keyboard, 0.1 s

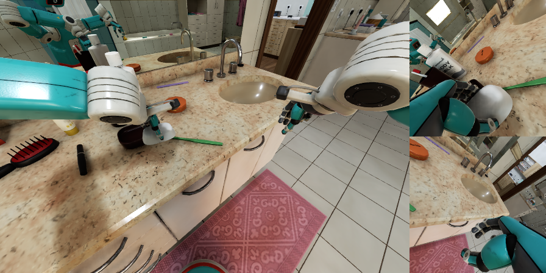R 171 189 225, -14 99 4, 31 1 95, 24, tips 10 14 82, 16 48 83, 4 47 83, -7 27 44, -14 25 39. L -116 229 255, 19 98 8, 40 0 -91, 40, tips 11 -5 82, 14 -55 83, 2 -56 83, -8 -55 80, -18 -52 72. Camera 1146, 0 70 71, 100 0 0

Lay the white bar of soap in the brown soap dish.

L> a19 f1 w14 q2 x15
